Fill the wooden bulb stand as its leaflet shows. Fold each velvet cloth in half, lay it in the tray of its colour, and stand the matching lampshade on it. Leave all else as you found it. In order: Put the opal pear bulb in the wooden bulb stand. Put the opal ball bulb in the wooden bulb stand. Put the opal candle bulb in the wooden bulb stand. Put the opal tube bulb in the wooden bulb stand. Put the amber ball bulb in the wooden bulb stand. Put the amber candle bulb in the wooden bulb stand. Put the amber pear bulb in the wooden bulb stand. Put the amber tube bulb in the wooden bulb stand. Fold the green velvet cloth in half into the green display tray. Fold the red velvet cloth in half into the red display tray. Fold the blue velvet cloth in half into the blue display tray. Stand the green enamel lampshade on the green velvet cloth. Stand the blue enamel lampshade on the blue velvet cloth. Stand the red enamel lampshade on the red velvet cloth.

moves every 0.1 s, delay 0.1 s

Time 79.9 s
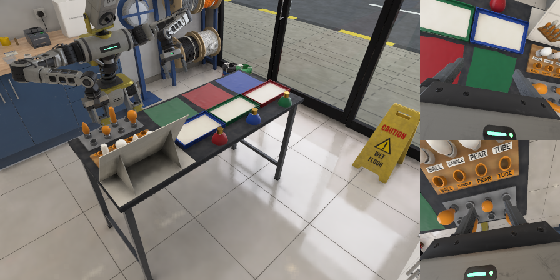C540 R364704530500600500426500433064e292641529 L453682607532588464425500433110e458629695

R491519527e495505500
R495533515e502507499
R499541506
R500541502
R500536500
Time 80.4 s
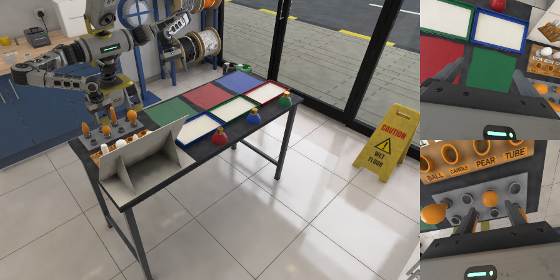C540 R360719540500600500426500433064e291644529 L453682607532588464425500433110e458629695

R500531500
R500523500
R500516500
R500508500
R500502500
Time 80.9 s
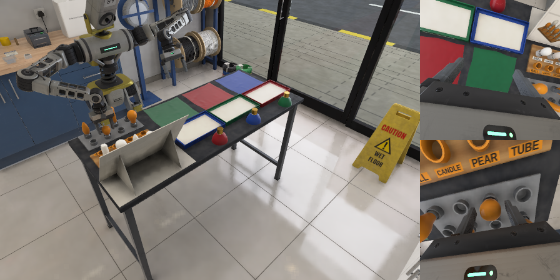C540 R360733540500600500426500433064e294651528 L453682607532588464425500433110e458629695

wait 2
R500500500500500500496
hold
R500500500500500500496
R500500500500500500496
hold
